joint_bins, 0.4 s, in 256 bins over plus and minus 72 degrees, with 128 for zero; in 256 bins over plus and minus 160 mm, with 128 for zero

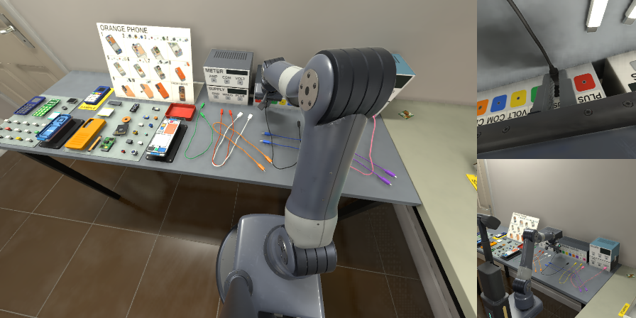R joints -14 35 74 -8 46 18, 634 116 871, 43 0 -90, 1 100 0, 10. Torso joints 343. Base. Camera 10 163 1355, 53 7 -84, 13 -99 0

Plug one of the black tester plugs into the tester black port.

129 131 123 128 129 127 1 128 128 128 128
